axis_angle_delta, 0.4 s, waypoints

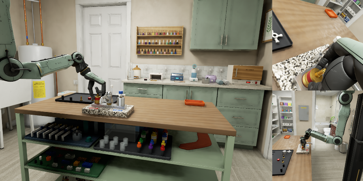R 519 -177 911, 0 1 -100, 60 -80 0, 16, tips 20 32 148, 20 80 150, 8 52 89, -13 48 79. Base. Camera -400 -786 1143, 92 35 -17, 36 -93 2

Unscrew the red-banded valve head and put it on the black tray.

position: 0.0 0.0 0.0; rotation: -0.01 0.01 1.00 4.4; gripper: 0.0; thumb: 0.3 3.2 -1.1; index: 0.6 -3.4 -1.3; middle: 0.0 -0.1 -0.7; ring: 0.0 0.0 -0.6
base: 0.0 0.0 0.0
